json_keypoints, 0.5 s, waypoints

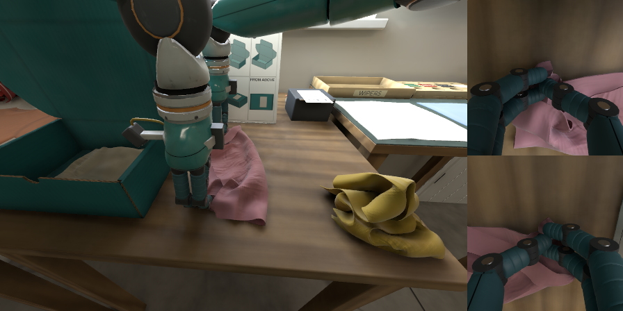R 594 -65 16, 0 0 -100, 96 -28 0, 0, tips 0 -2 141, 12 6 145, -12 2 144. L 376 -2 17, 0 1 -100, 96 -28 0, 0, tips 0 3 141, 12 -6 145, -12 -6 144. Base. Head -12 38. Camera 189 -18 240, 77 -16 -61, -21 -98 0
{"right": {"points": [594.2, -65.4, 135.5, 584.5, -62.3, 15.6, 603.7, -67.9, 15.5], "thumb": [0.0, -2.0, 141.4], "index": [11.5, 5.8, 144.8], "middle": [-11.5, 1.6, 143.5]}, "left": {"points": [376.1, -2.2, 136.6, 385.9, -4.3, 16.6, 366.7, 1.3, 16.6], "thumb": [0.0, 2.6, 141.3], "index": [11.5, -6.0, 144.5], "middle": [-11.5, -6.2, 144.4]}, "base": [0.0, 0.0, 0.000], "head": [-0.210, 0.662]}

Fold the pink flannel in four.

{"right": {"points": [593.6, -70.1, 170.5, 583.4, -67.3, 50.6, 602.7, -72.7, 50.5], "thumb": [0.0, 11.0, 134.4], "index": [11.5, -7.8, 138.5], "middle": [-11.5, -7.8, 138.9]}, "left": {"points": [376.5, -2.4, 171.6, 385.9, -4.3, 51.5, 366.7, 1.2, 51.6], "thumb": [0.0, -10.3, 134.3], "index": [11.5, 6.9, 138.5], "middle": [-11.5, 5.4, 139.1]}, "head": [-0.217, 0.649]}
